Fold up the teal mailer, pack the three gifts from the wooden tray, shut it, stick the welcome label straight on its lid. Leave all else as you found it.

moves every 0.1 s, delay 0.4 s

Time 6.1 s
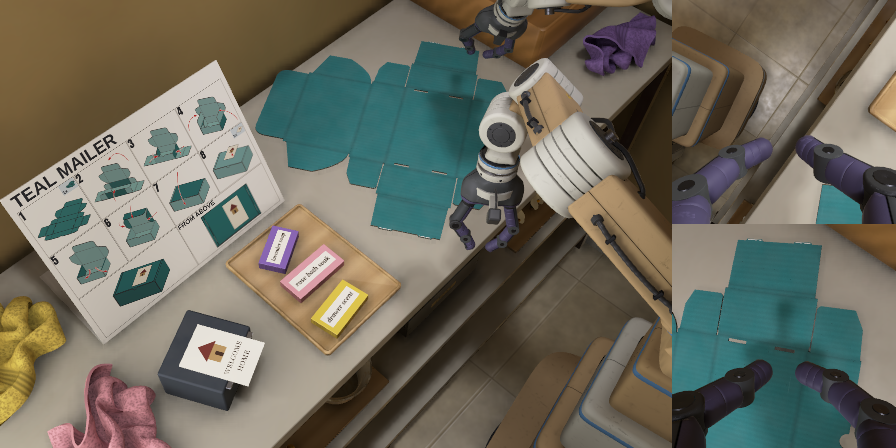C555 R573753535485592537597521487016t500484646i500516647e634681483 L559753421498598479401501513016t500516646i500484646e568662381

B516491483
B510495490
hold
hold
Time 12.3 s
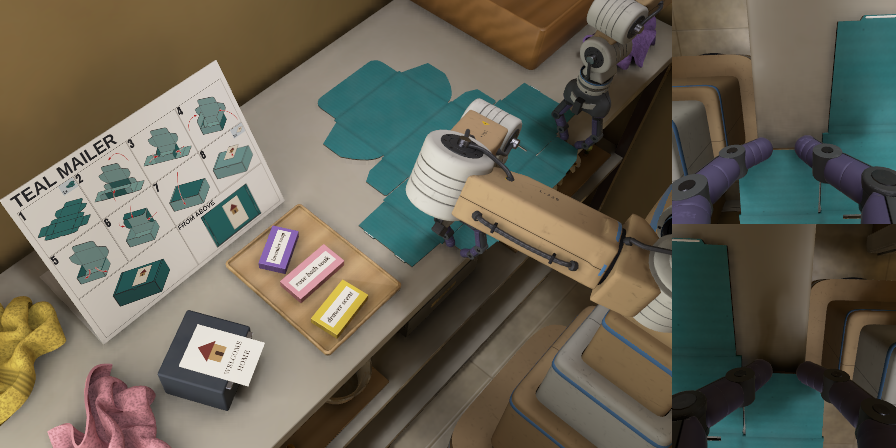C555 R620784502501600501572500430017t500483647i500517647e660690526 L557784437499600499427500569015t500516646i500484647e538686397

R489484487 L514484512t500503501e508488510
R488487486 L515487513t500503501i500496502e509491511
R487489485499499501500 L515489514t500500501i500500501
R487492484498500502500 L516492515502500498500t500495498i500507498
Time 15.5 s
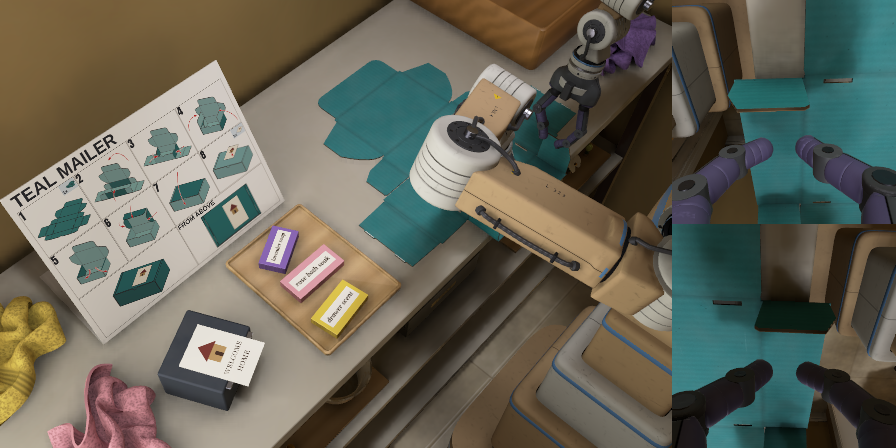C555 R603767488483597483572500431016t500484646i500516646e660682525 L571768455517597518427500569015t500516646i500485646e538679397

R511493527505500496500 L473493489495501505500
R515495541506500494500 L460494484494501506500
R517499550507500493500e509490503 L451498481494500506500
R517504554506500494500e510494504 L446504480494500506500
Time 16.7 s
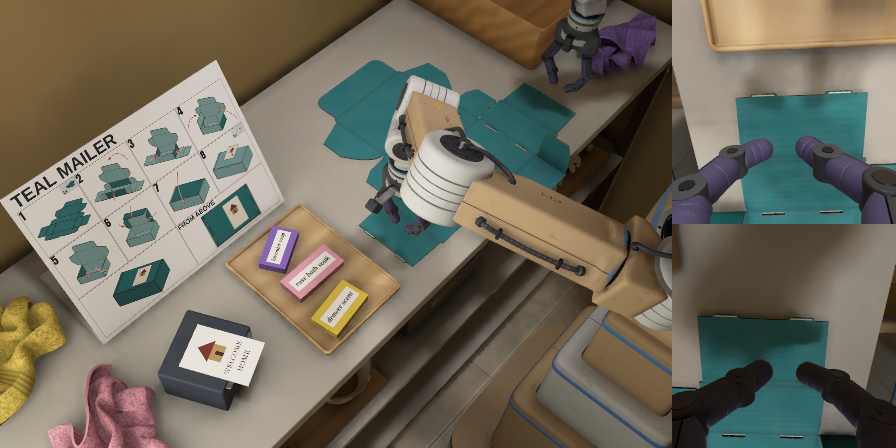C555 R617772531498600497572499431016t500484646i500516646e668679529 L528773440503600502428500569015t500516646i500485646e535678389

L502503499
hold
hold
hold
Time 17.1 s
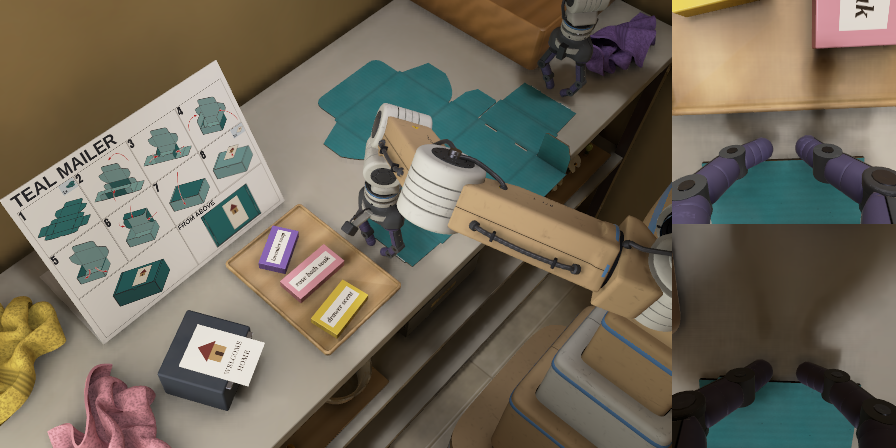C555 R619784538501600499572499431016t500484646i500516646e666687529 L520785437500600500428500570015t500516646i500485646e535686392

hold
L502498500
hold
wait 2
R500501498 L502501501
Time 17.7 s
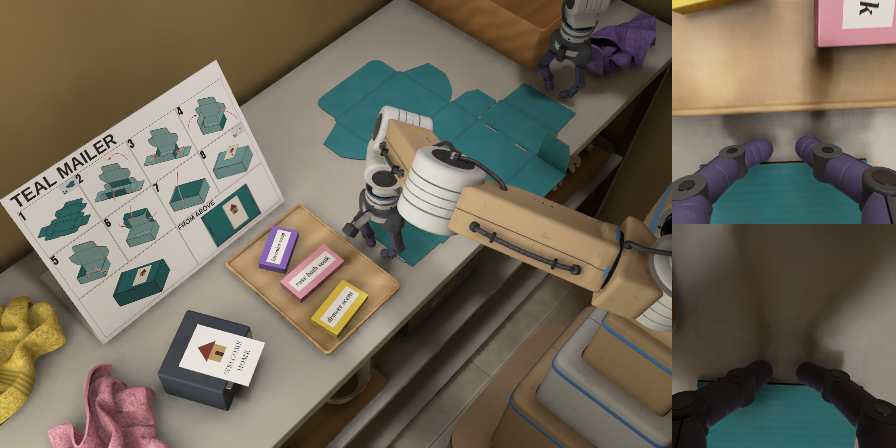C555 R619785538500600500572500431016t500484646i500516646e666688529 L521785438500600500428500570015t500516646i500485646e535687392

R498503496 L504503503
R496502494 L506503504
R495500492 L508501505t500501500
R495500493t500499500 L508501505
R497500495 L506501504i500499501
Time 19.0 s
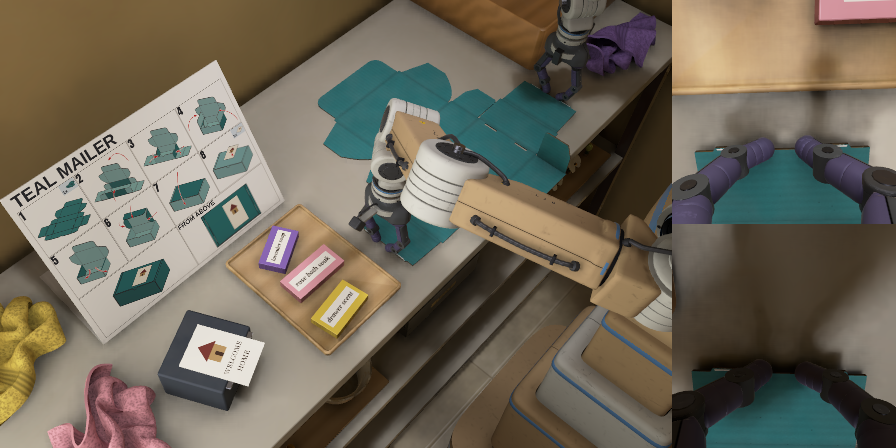C555 R617784536501600501572500430016t500483646i500515646e663688528 L523784440499600499427500569014t500516646i500485646e536687395

R490485488i500501501 L512485511
R488486486 L514485513
R486487484 L516487514t500503501
R486490484 L515491513t500503500
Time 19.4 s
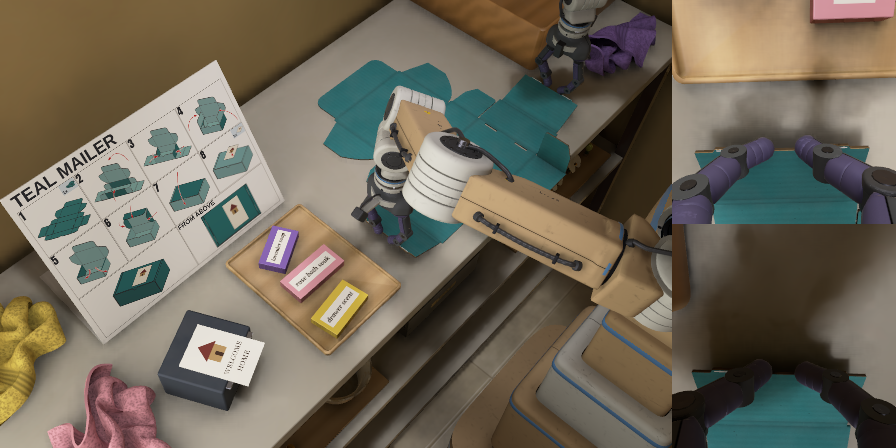C555 R616778535501600501571500430016t500483646i500515646e664685528 L524779441499600499427500569014t500516646i500485647e536683394

R488495486 L513495511t500503500i500496501
R493496491i500502501 L509496508
R501498499 L502497500t500503501
R509498507 L494498491i500495502
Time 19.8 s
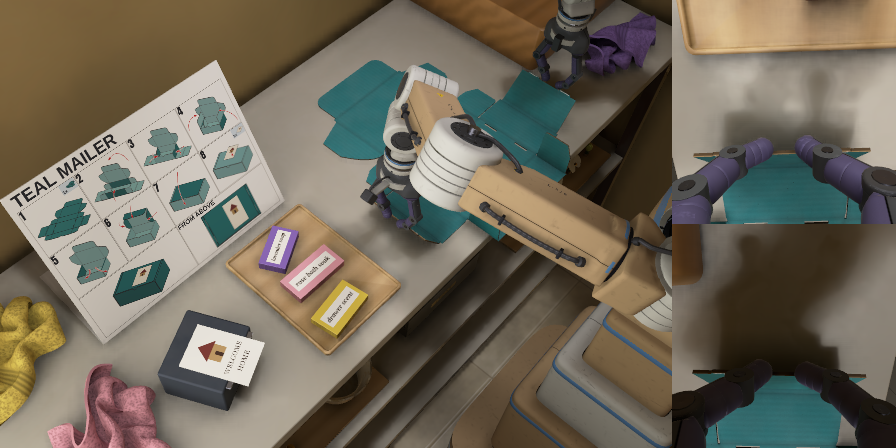C555 R612771531501600501571500430016t500483646i500515646e661681526 L528772445499600500427500569015t500516646i500485646e538680396

R515500513i500502501 L488500484
R515501517501500501500 L484502484501500501500i500498501
R500502521504500504500i500499500 L478502500504500504500t500500501i500502500
R482501526507500508500t500501499e494501497 L473501517507500507500t500498500i500503499
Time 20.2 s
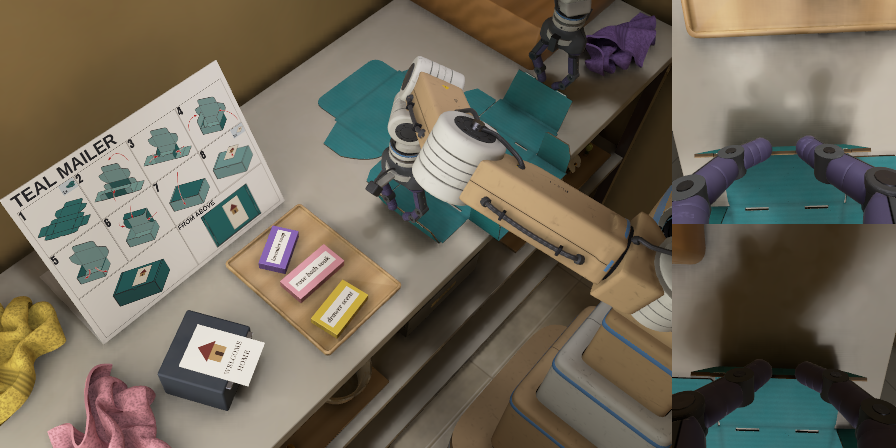C555 R610770530501600500572500431016t500483646i500516647e660680525 L529770447500600500428500569018t500517646i500483646e539678398

R471500526509500509500 L473500527509500509500i500503499
R467498522510500510500t500501500 L477498531509500511500t500498499
R465497517510500510500 L482497535510500511500
R464497510509500510500 L489497536509500510500
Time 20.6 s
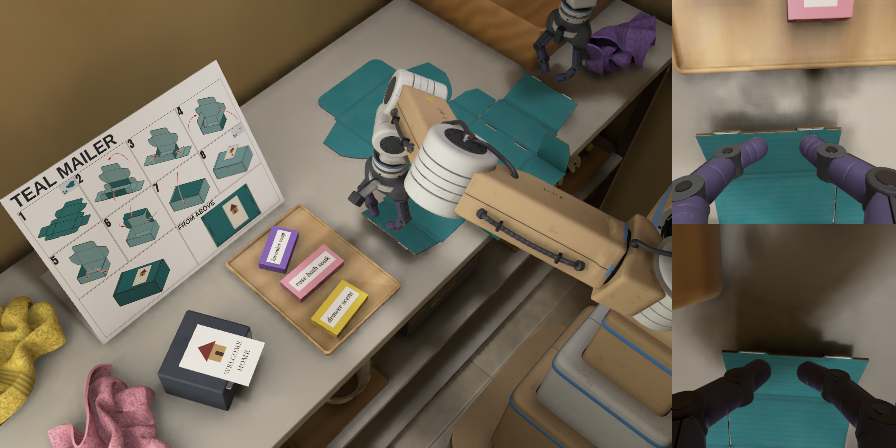C555 R612771538496600504572505431018t500483646i500517647e665680527 L520772445496600504428495569021t500519647i500481647e536679393

R465500495507500507500 L503500535507500507500
R468505482504500504500 L516505533504500504500
R476518480 L519517524
R486527485 L515527514
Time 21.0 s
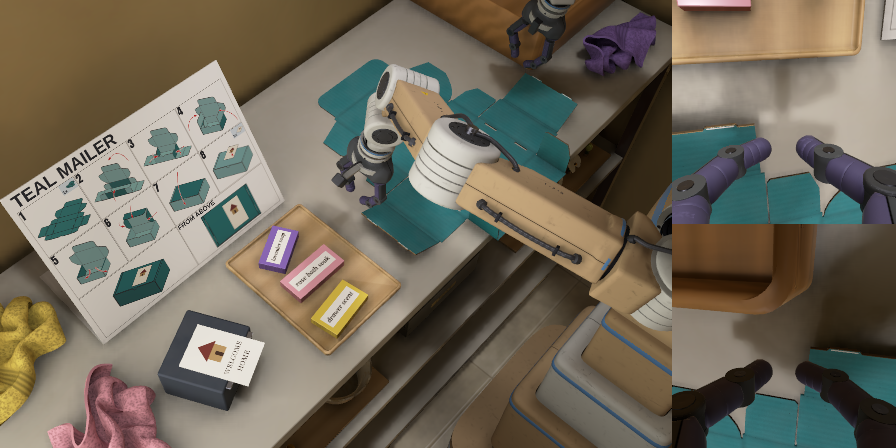C555 R597771548483597516570524433016t500484646i500516647e659682525 L511772460483597517430476567017t500517646i500483647e539682398

R495526491 L509526506
R499518496 L504518501
R501508498 L502508499
hold
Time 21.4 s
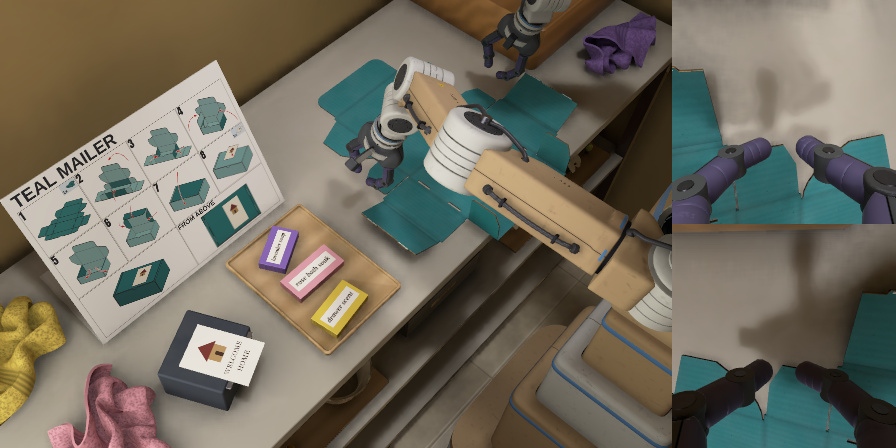C555 R584777543478595521569530434016t500484646i500516647e650686519 L516777472478595521431470566017t500517646i500483647e545687408

R502499499
hold
hold
hold
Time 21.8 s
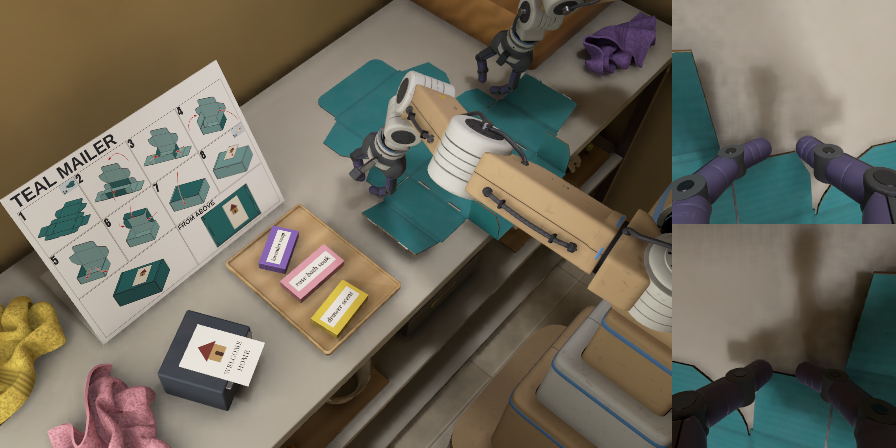C555 R583783541478595521569530434016t500484646i500516647e647693517 L517784474478595521431469566017t500517646i500483647e547693411

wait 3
R500501498 L503501501
R497503496 L505503504
R496502495 L506502506
R497499494 L506500504
R498496494i500501500 L506497502
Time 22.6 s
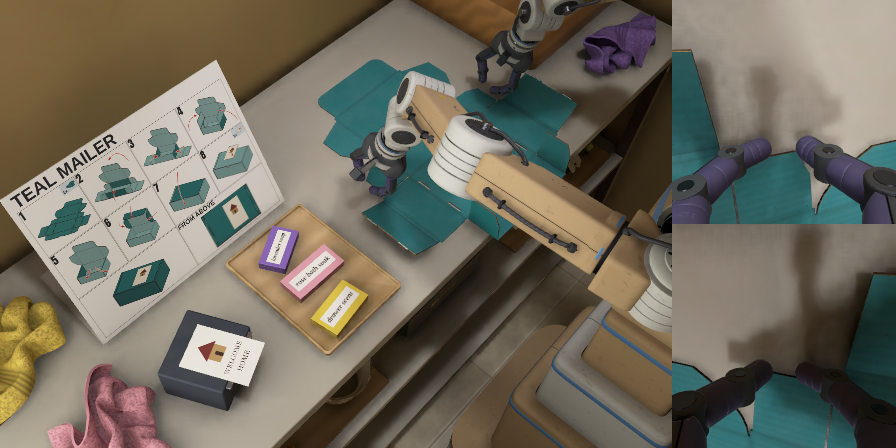C555 R583784541478595521569531434016t500484646i500516647e648693517 L517784474478595521431469566017t500517646i500483647e547693411

R498493495500500501500i500502500 L505494501
R498490495 L505490502
R498487494 L506487502
R497485493i500501500 L507484504i500499501
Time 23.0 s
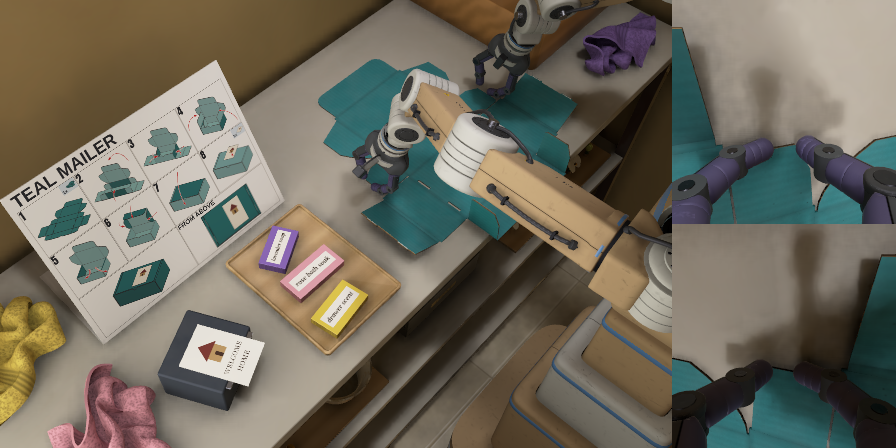C555 R582785540479595522569530434014t500484646i500515647e646694515 L518785476477595521431469566015t500517646i500485646e549695413

R495483491 L509483505
R492482489 L511483507
R491483488 L512484509
R489485486 L514486512
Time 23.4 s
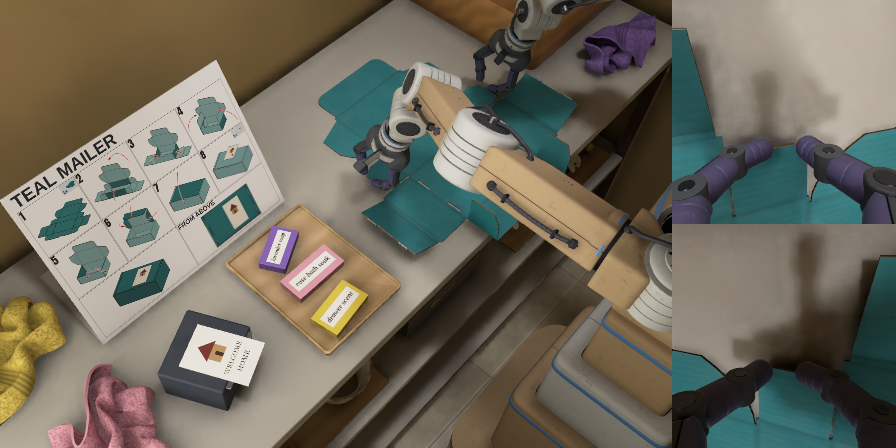C555 R581781540478595522569531434015t500484646i500516646e646692515 L518781476477595521432469566016t500517646i500484646e549692413

R488488485 L515487514i500497501
R486490484499500501500i500504502 L516490515502501499500i500496502
R486493484498499502500 L515494514503501498500i500494502
R486497484495498505500i500505503 L515497515505502495500i500493503
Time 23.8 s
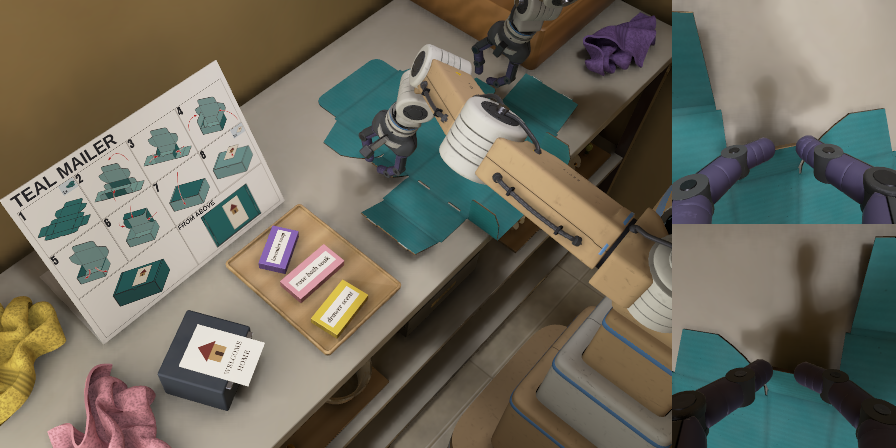C555 R579773537478595522569531434015t500484646i500515645e645687514 L521774478477595521432469566014t500517646i500486646e550688414

R486500485493497507500i500506504 L515501514507503493500i500492503
R487504486491496509500i500507504 L514505514509504491500i500491504
R488508486489496510500 L513508513511505490500i500490505
R490513488489496510500i500510505 L512513511511505490500i500489505
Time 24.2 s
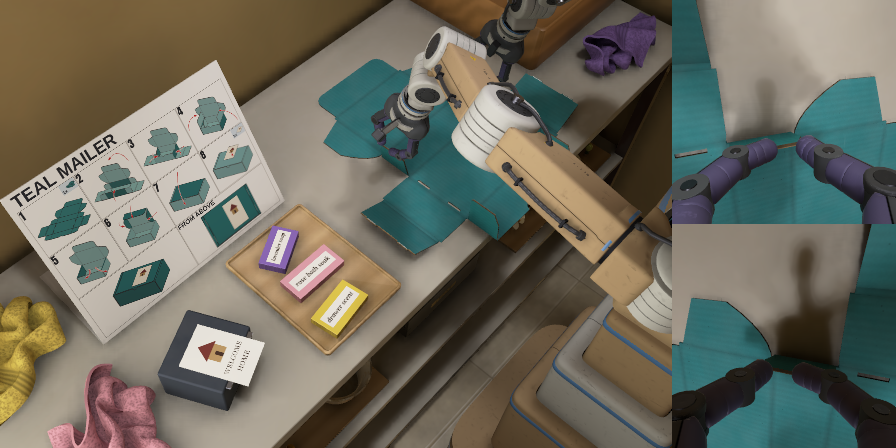C555 R573769531476595520569531434013t500484646i500513645e641685509 L527769484479595524432469566012t500517646i500488645e554686417

R491517490490496509500i500511505 L510516509510504491500i500490504
R493515490494497507500 L509515507507503494500
R497516491497498504500 L509516504504502497500i500498501
R498517493i500501500 L507517502i500499500
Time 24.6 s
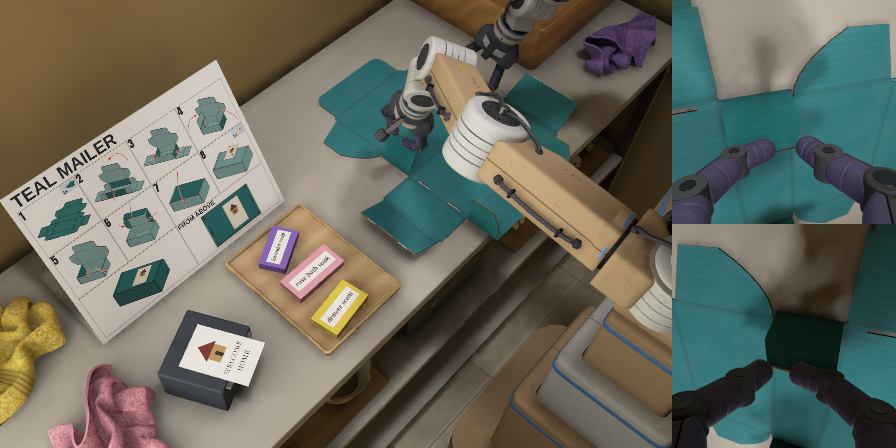C555 R567770525463593505568530434014t500484646i500515646e644688513 L533771491494593537432469566017t500517646i500483647e551688414

R499518495i500500499 L504518501i500501499
R500514497i500499499 L503514500i500502499
Ri500499499 Li500503499
R503488500502501499500i500501500 L500488496498499502500
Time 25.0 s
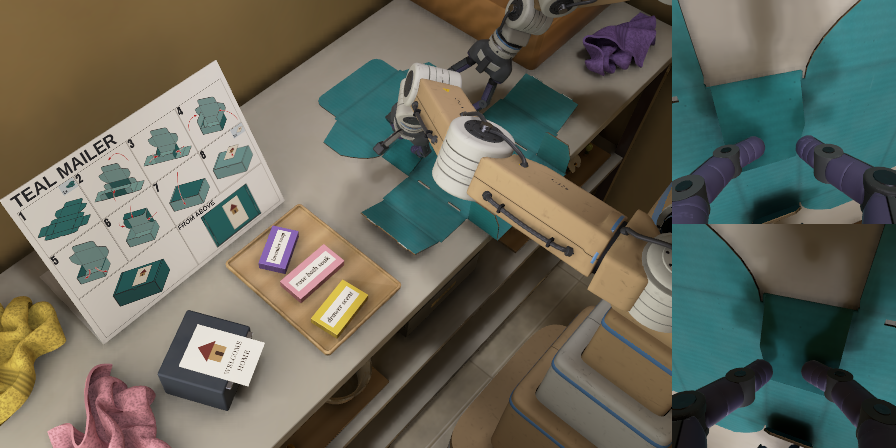C555 R563778521456590496569530434020t500484646i500520649e646695516 L537779495503590545432469566022t500517646i500478649e548695412

R506469501504502497500 L499470494496498504500
R510458500505502496500 L501458490496497505500
R513461497505502495500i500499500 L503460487496498504500i500500501
R510474497 L503474490497499502500i500501499
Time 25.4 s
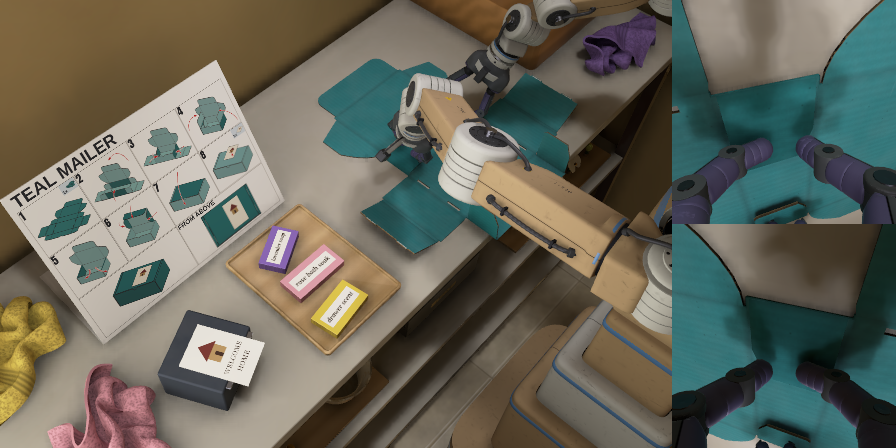C555 R563782520456590496569530434016t500484646i500516647e645699514 L538783495503590544432469566016t500517646i500484646e550699414

R505490499 L502491495
Ri500499500 L501498499499500500500
hold
hold
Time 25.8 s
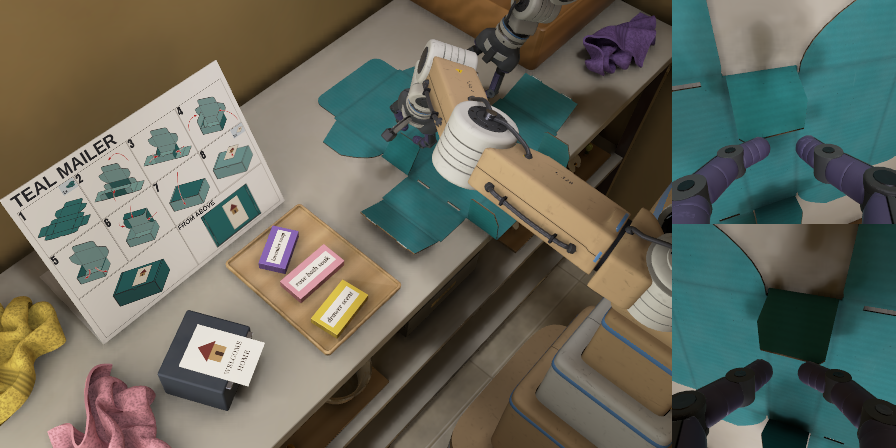C555 R566767520461592503568532434017t500484646i500517647e647688516 L537767492496592540432468566018t500517646i500482648e547688411

R506498490501500500500t500494500i500505500e500495499 L507499496499500498500t500506500i500494500
R511499481501501499500t500482500i500517500e503496502 L514500495498500496500t500507500i500493500e506499505
R516500474501501499500t500472500i500528500e503499503 L519500495496500494500
R518500470501501499500t500470500i500531500e504497503 L523500495495501493500
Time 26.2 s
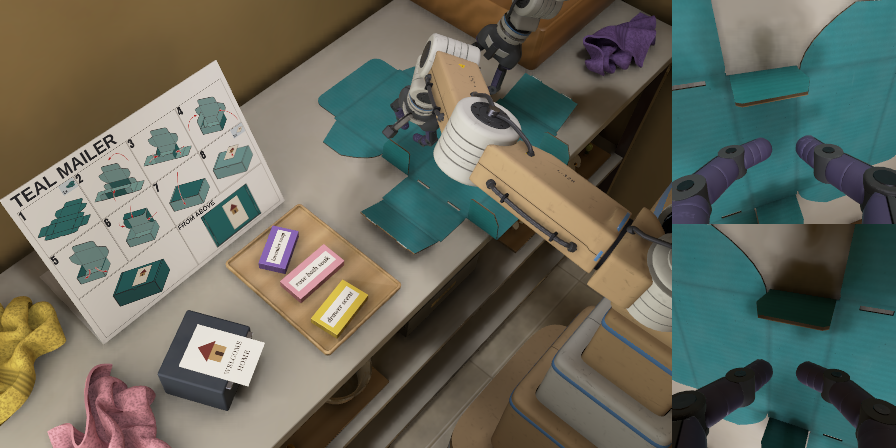C555 R567766521462592503569531434016t500484646i500516647e647686516 L537767491496592538432469566016t500517646i500484646e548686412

R519501469 L524502495495501492500
R519501468501500498500 L524502495496500492500
R519500467502500498500 L524502494496500492500
R519500466501501498500 L524504494495501492500
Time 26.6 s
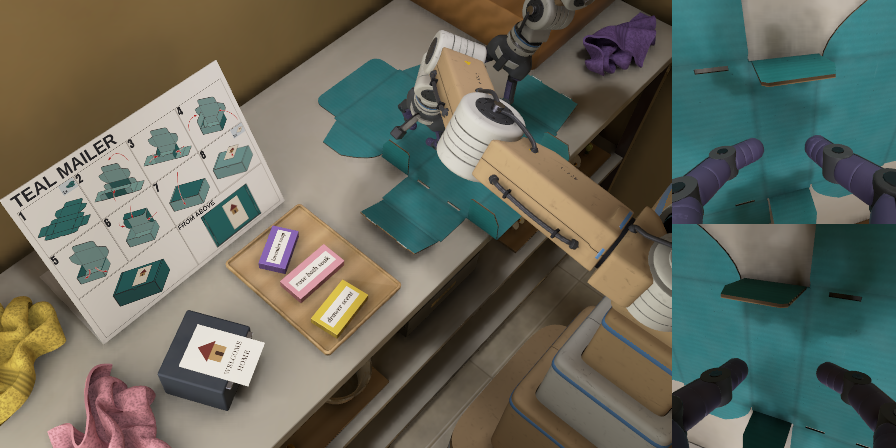C555 R572767512462592505568531434059t500461647i500536647e649684517 L543767490502594534430477567029t500523646i500478646e549685413

R519500467501501498500 L522507495495501493500
R519501468 L519511495496500494500
R519501468501500498500 L514516496497500496500
R519500468501501498500 L509521497498500497500
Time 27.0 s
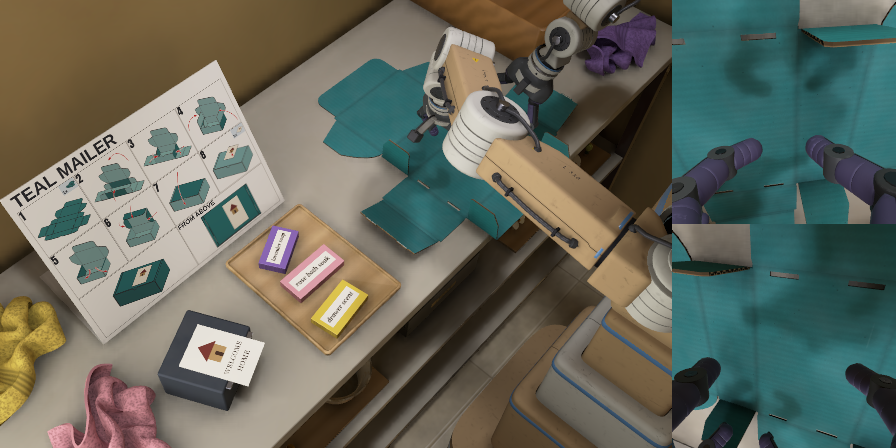C555 R580767499464593508568532434089t500447647i500552647e649683518 L554769488513595528428490569030t500524646i500477646e551687415

R519501467502501498500 L505523497
R518504469e484494480 L502521498
R515513473504500500500e482497477 L501517498
R512523481506501503500e481509476 L500511498
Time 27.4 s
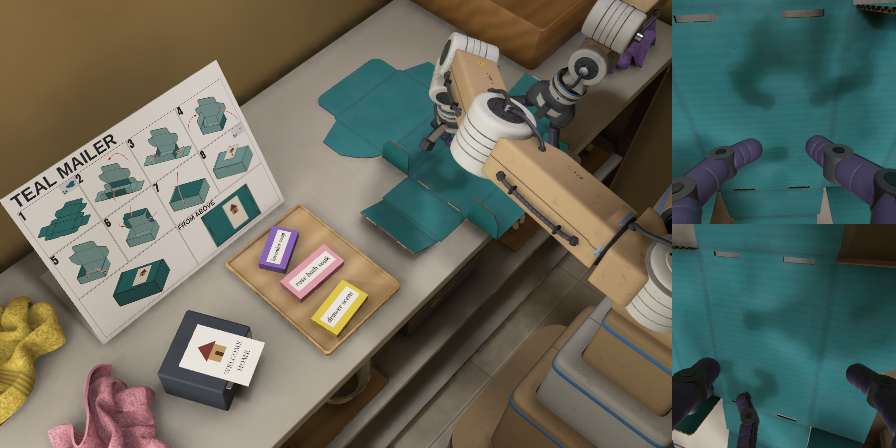C555 R588768485466594509568531434090t500446647i500553647e646683514 L561775487521595522428499570030t500524646i500477646e554690418

R507531489506501504500e485521481 L500508498
R502533496505500504500 L501506499
R496533505504500503500e497533498 L502508499
R491528511e503528505 L502510499
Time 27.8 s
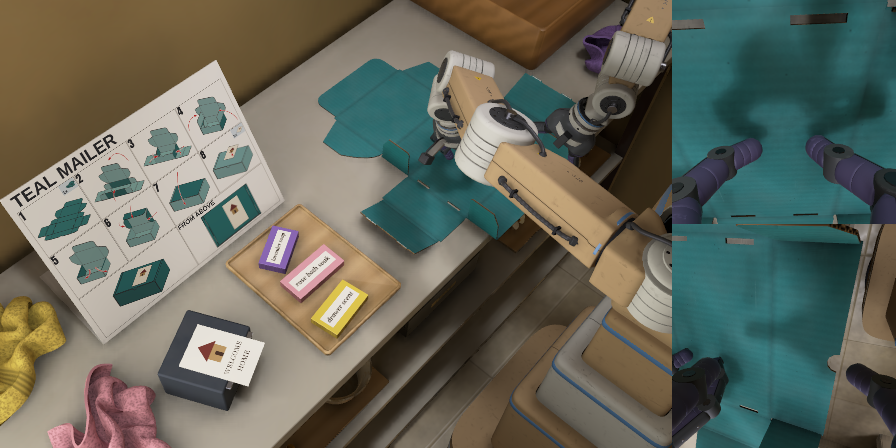C555 R594773473466593514567535435090t500446647i500553647e639681506 L561784486522595522428501570030t500524646i500477646e557697420

R490514511 Lt500496499i500507499
R492498509 Lt500491498i500515497
R496488505 Lt500485495i500525492
R499485501 L503509497t500482494i500528490
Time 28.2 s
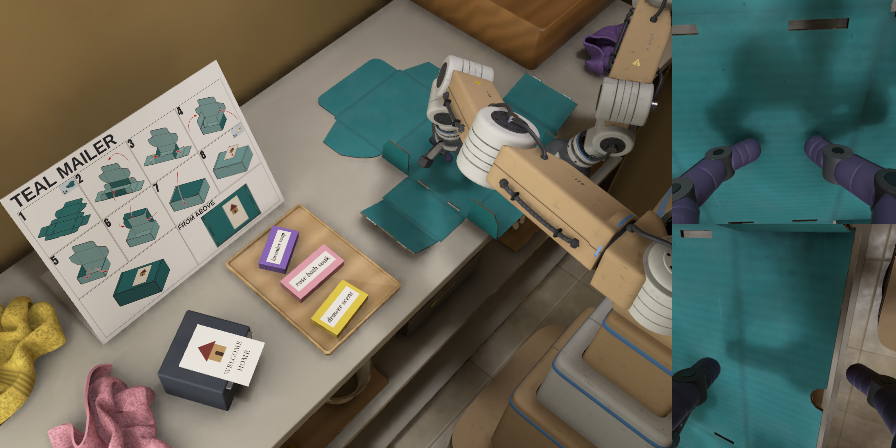C555 R594787473462590521565542437090t500446647i500553647e634692500 L561785487521595523428500570030t500522645i500476645e557698420

R500484500 Lt500507503i500490504
R499482501 Lt500517507
R497481503 Lt500520508
R494480506 Lt500520507i500484505
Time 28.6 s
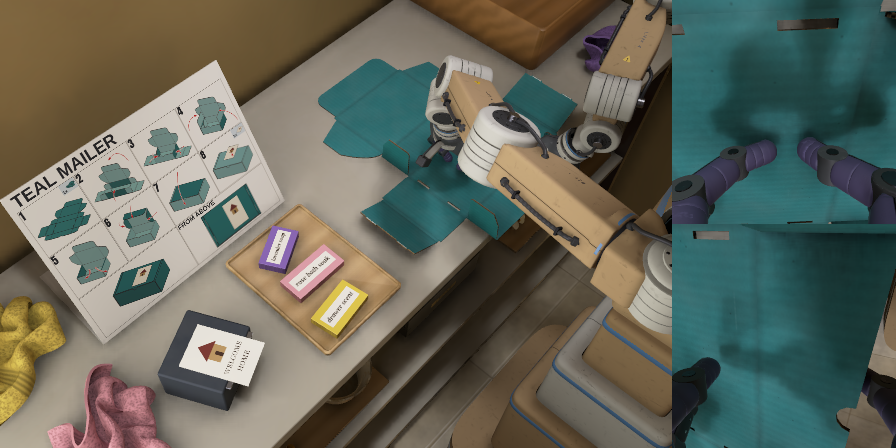C555 R590787476461590521565542437090t500446647i500553647e635694502 L560786488521595523428499570004t500513641i500492641e558698420

R491482509i500496500 Lt500521507i500484505
R490483510 Lt500522507i500484505
R488482512499500499500i500492500 Lt500523506i500483505
R487482514498500499500i500490501 Lt500521505i500485504
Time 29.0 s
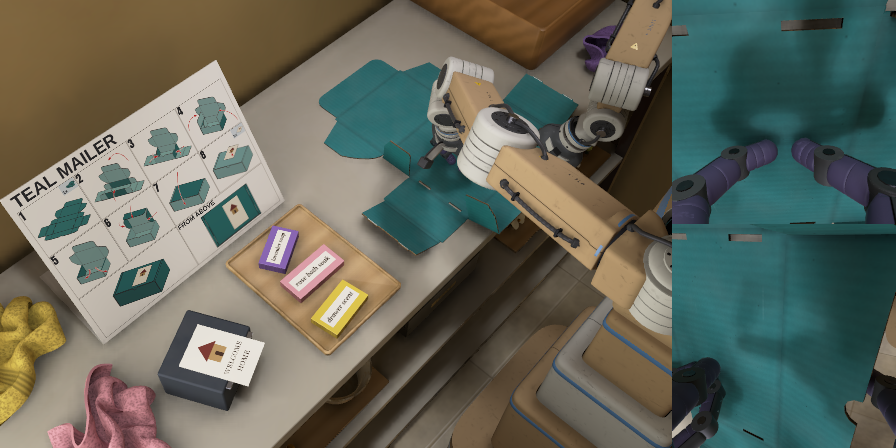C555 R590779477461590521565543437094t500446647i500557647e636689503 L561786487521595523428499570010t500514642i500487643e557699420

R486487515497500498500i500490501 Lt500521504i500485504
R486494515496500497500i500489501 Lt500521504i500484504
R488501512493500495500i500488501 Lt500521504
R491508510490500493500i500487501 Li500484504
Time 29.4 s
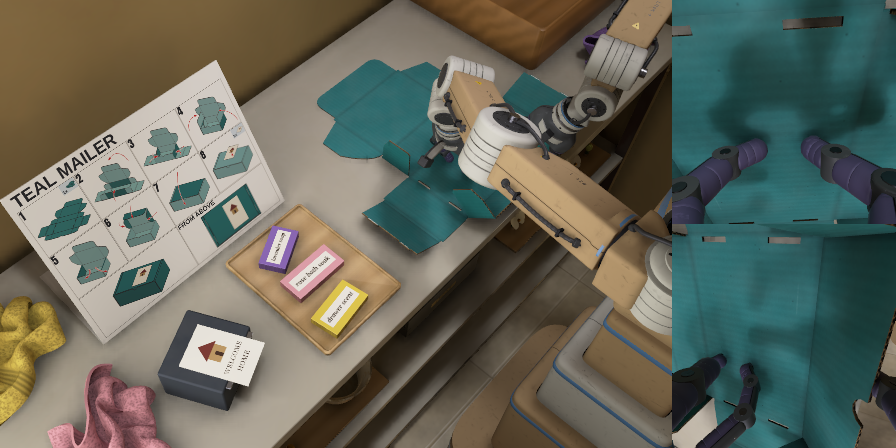C555 R585773481462590520565542437095t500446647i500558646e638684505 L561785487521595523428499570023t500520645i500481645e557698420

R493515507488500491500i500487501
R496521505486500490500i500486502 Li500484503
R498522502486500491500 Li500484503
R500520500489500493500i500487501 Lt500518503i500483504
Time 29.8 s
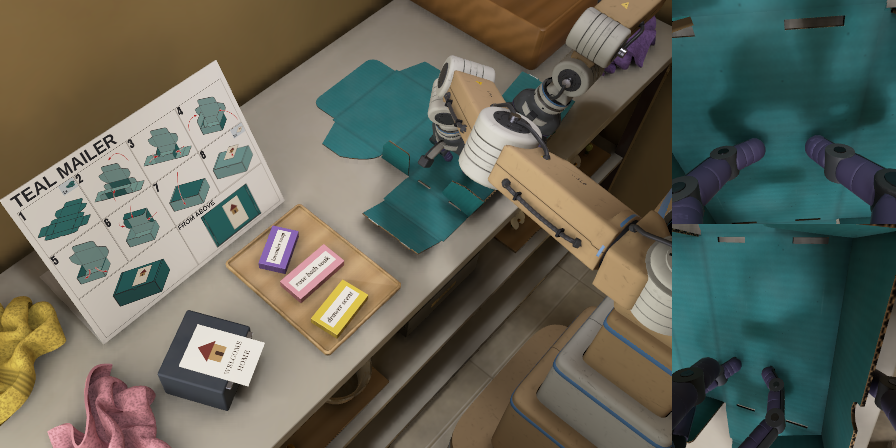C555 R581772486468594512568532434095t500446647i500557645e640683508 L561785487521595523428499570027t500523646i500479646e557698420

R501518499493500495500i500489501
R501516499495500497500 Lt500517503
R500514499i500495501 Lt500514503
R500512500i500497501
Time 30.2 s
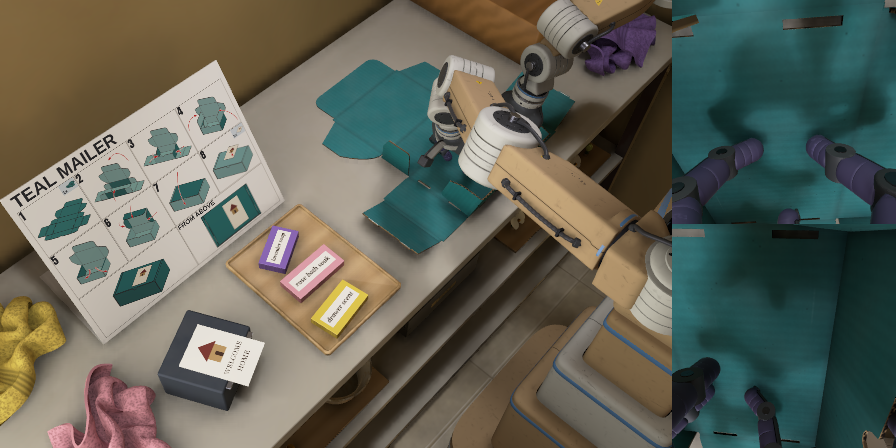C555 R580780487482598493571508430089t500446647i500551647e640690508 L561785487521595523428499570030t500524646i500478646e557698420

R500510500i500499501 Lt500512502
Rt500499500i500500501 Lt500511502
R501509500499499498500i500501501 Lt500510502
Ri500502501 Lt500509502
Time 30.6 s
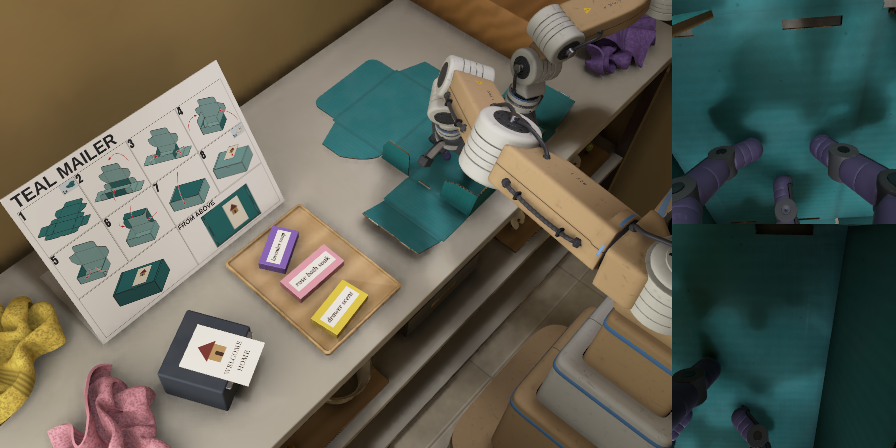C555 R580785487486598487571501430083t500447646i500546647e638695506 L561785487521595523428499570033t500527646i500477646e558698420

R501509500499500499500i500503501 Lt500508502
Ri500504501 Lt500507502i500483504
Rt500498500i500505501 Lt500506502
Ri500506500 Lt500505502
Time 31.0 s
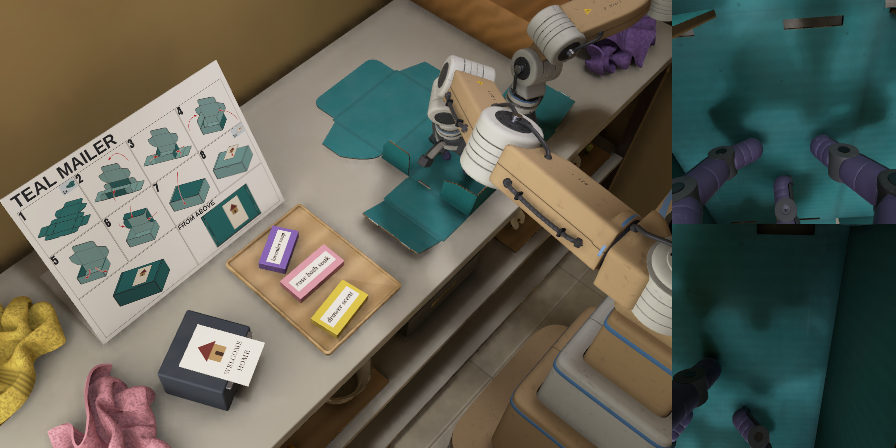C555 R580785487486598487571501430084t500447646i500547647e638695506 L561785487521595523428499570033t500527646i500477646e558698420

Rt500506500i500501500 Lt500505501
Ri500501500 Lt500504501
L502507496
Rt500506500 L501496496t500503501
Rt500505501 L499482496498501502500t500502501
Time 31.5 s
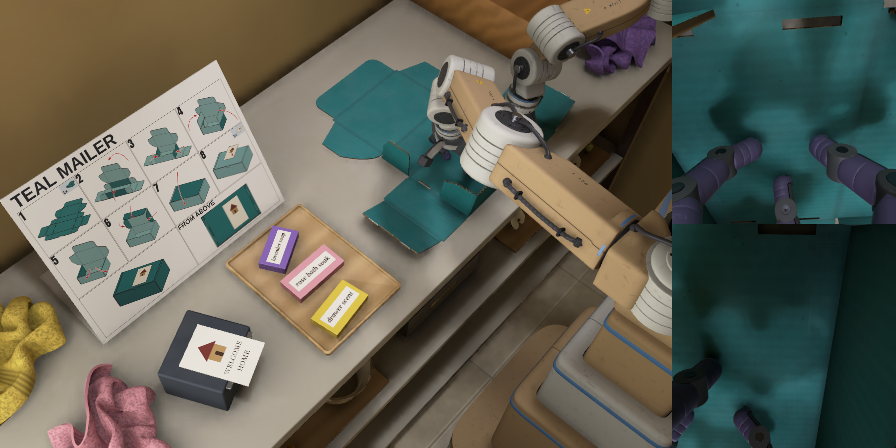C555 R580785487485598487571501430086t500448646i500551647e638695506 L561785487521595523428499570033t500526647i500477647e558698420

Ri500498501 L494466497499508507500t500497500i500493501
Rt500505501i500489501 L489457496500517512500t500495499i500510498
L486465494501528515500i500514497
Ri500489501 L484474492502535517500i500512497
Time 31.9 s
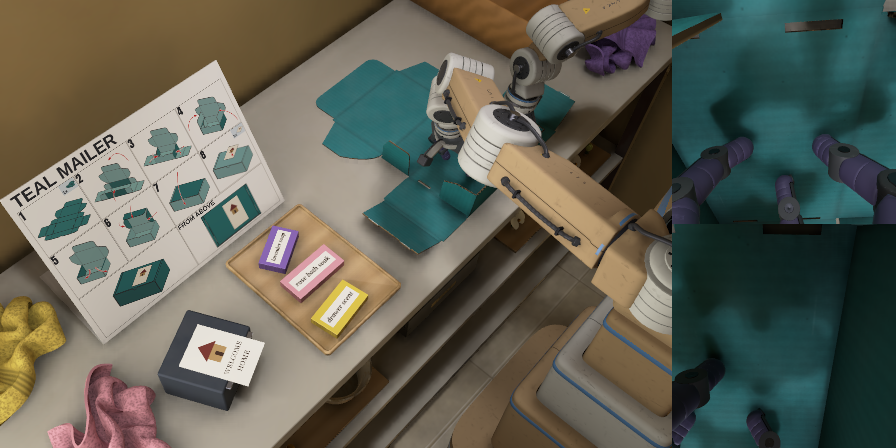C555 R579786487485598488571502430087t500451645i500554646e638695506 L561784486521595522428500570046t500529647i500466650e557698420

L483479492502537518500
L482481492502538519500
L482486494500539519500
L481492496498539518500
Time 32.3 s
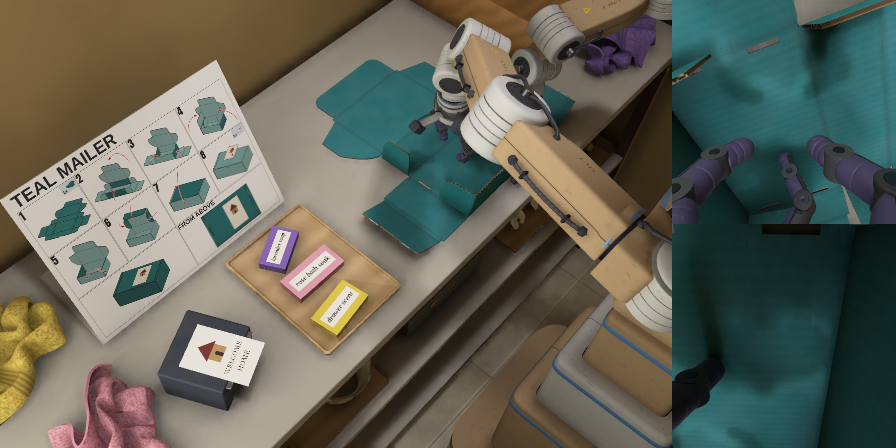C555 R579785487485598488571502430085t500450645i500551646e638695506 L555769485509598518455488589035t500524646i500473648e557684420

L480499500497538518500e503501503
L478508503496536517500e500515505
L479522505495530515500e501529509
L482531506496522511500e502537510
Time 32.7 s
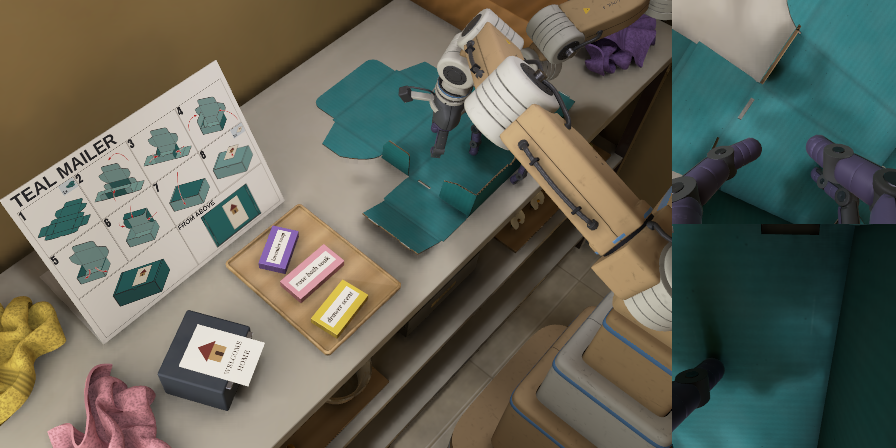C555 R579785487485598488571502430084t500450646i500550646e638695506 L546762482492598519516482597031t500524646i500476647e557673417

L488530505498512506500e503534508
Re497504495 L494521504e503524505
L498510501
hold
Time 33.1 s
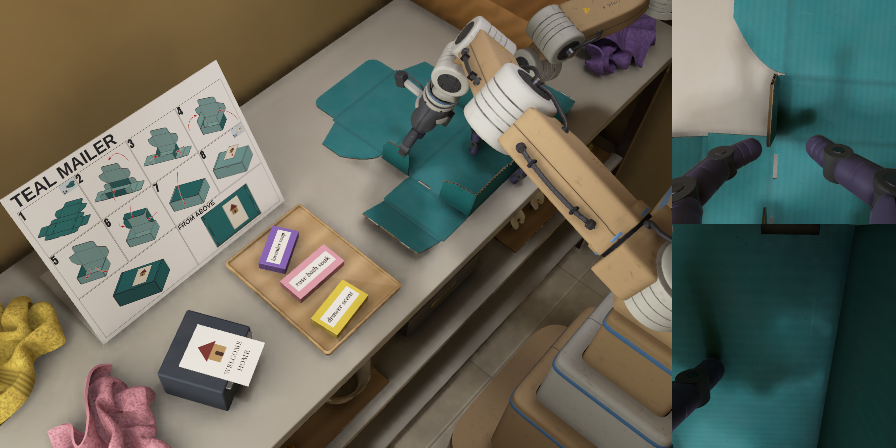C555 R579785487485598488571502430084t500450646i500550646e638695506 L537768484480596520563497578031t500524646i500476647e558678419

hold
hold
hold
hold
